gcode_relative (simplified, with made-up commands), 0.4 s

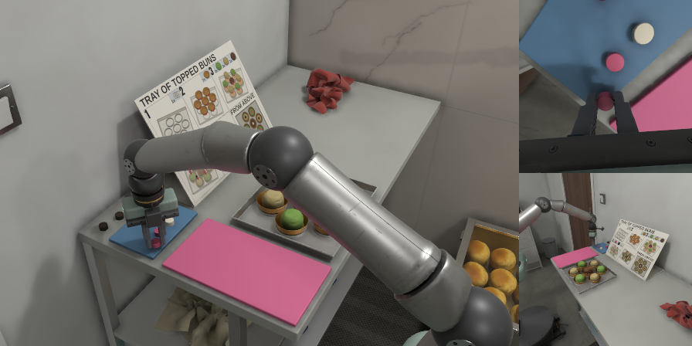R 698 62 35, 0 0 -100, -52 -86 0, 20. Base. Camera -30 603 863, 50 -63 -59, -78 -62 0

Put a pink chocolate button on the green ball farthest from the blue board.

G91 G1 X-37.5 Y-58.6 Z36.8 A0.0 B0.0 C0.0 S15.3
